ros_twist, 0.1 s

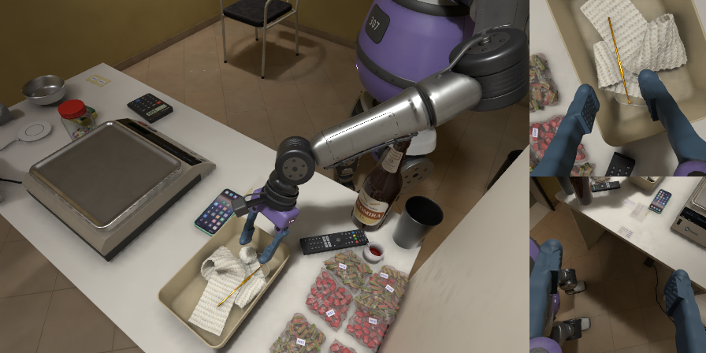R 356 -74 1249, 15 74 -66, 92 -35 -18, 100. L 609 575 894, 36 25 -90, 58 -81 0, 41. Camera 662 895 1483, -13 -64 -75, -99 17 3

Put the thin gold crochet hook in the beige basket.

right_twist: {linear: {x: 0.000, y: 0.000, z: 0.000}, angular: {x: 0.00, y: 0.00, z: 0.00}}
right_gripper: {position: 0.100}
left_twist: {linear: {x: -0.174, y: -0.100, z: 0.122}, angular: {x: -0.01, y: 0.02, z: -0.21}}
left_gripper: {position: 0.081}
